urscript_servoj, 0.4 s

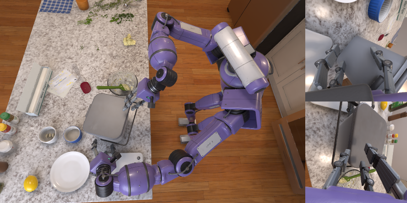R joints 129 40 -69 104 -112 87 14, 613 148 1157, 61 19 -77, 79 -25 56, 35. L joints 86 60 -25 40 -74 90 -134, 763 319 1004, 22 -71 -67, 69 -37 62, 80. Torso joints 409. Camera 574 467 1940, -8 -40 -91, -100 3 7
servoj([2.2465, 0.7028, -1.2031, 1.8114, -1.9618, 1.5127, 0.2391]) # right
rq_move(186) # right
servoj([1.5080, 1.0489, -0.4326, 0.6969, -1.2983, 1.5715, -2.3428]) # left
rq_move(97) # left
set_torso([0.409])

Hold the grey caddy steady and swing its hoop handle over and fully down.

servoj([2.2731, 0.5927, -1.3431, 1.9680, -2.1184, 1.6850, 0.4500]) # right
servoj([1.5064, 1.0503, -0.4319, 0.7006, -1.2982, 1.5702, -2.3407]) # left
